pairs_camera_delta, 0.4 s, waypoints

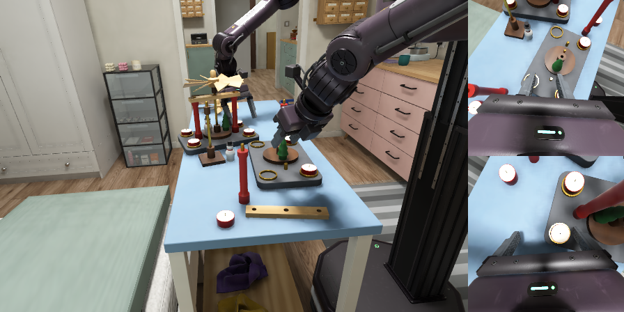R 34 -144 1039, 31 95 10, -76 31 -58, 110. L 122 -38 653, -24 44 87, 91 -22 36, 42. Base. Camera 1193, -4 -90 -44

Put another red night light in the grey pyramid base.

R: position x=+5 y=+6 z=+6 rotation rx=-0.1 ry=+0.1 rz=+0.0 | L: position x=-37 y=+54 z=-68 rotation rx=-9.8 ry=+2.4 rz=-4.0 grip=+9 | base forward=+0 left=+0 turn_left=+0.0
